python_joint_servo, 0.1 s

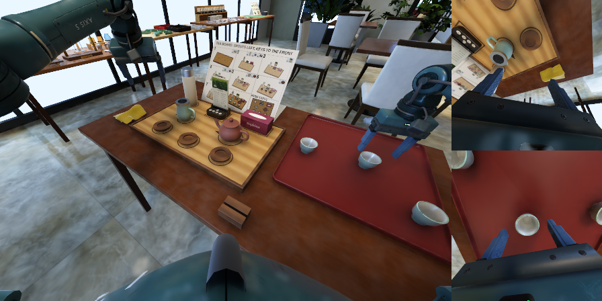R joints 111 65 -116 78 -80 85 -150, 485 -465 834, -1 1 -100, 33 94 1, 81. L joints 106 24 -92 44 -93 85 -150, 682 264 974, 34 6 -94, -18 98 0, 94. Torso joints 245. Base. Head 0 43. Camera 112 0 1178, 73 0 -68, 0 -100 0
right.servo_j([1.940, 1.140, -2.028, 1.370, -1.388, 1.490, -2.617])
right.gripper.move(0.081)
left.servo_j([1.846, 0.413, -1.614, 0.764, -1.625, 1.492, -2.611])
left.gripper.move(0.094)
torso.move(0.245)
base.move(0.000, 0.000, 0.000)
head.move(0.002, 0.749)

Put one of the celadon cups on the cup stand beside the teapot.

right.servo_j([1.935, 1.138, -2.029, 1.368, -1.389, 1.483, -2.615])
head.move(-0.001, 0.747)
